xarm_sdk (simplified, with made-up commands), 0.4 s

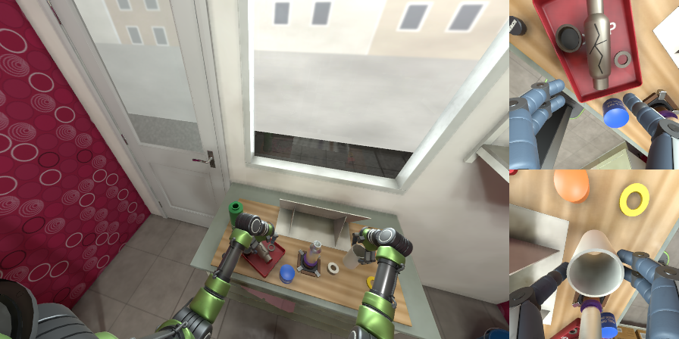R 525 -433 159, 0 0 -100, -98 -18 0, 56, tips 0 -37 145, 12 36 147, -12 37 146. L 519 -3 164, 0 0 -100, 47 -88 0, 75, tips 0 47 146, 12 -45 147, -12 -45 147. Base. Camera 118 5 982, 75 6 -66, 8 -100 0
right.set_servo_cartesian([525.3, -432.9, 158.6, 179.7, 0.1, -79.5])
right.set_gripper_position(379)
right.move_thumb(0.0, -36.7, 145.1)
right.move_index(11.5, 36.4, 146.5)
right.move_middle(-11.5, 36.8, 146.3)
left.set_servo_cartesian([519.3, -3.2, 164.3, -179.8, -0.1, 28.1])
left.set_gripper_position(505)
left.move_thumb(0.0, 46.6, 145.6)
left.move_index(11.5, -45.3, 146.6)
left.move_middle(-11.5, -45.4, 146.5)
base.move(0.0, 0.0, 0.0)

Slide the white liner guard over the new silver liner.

right.set_servo_cartesian([524.2, -401.1, 222.9, 179.8, 0.1, -77.4])
right.set_gripper_position(279)
right.move_thumb(0.0, -23.6, 143.2)
right.move_index(11.5, 24.9, 144.7)
right.move_middle(-11.5, 25.3, 144.5)
left.set_servo_cartesian([519.3, -3.1, 164.4, -179.9, -0.1, 28.1])
left.set_gripper_position(510)
left.move_thumb(0.0, 47.5, 145.6)
left.move_index(11.5, -45.7, 146.6)
left.move_middle(-11.5, -45.8, 146.5)
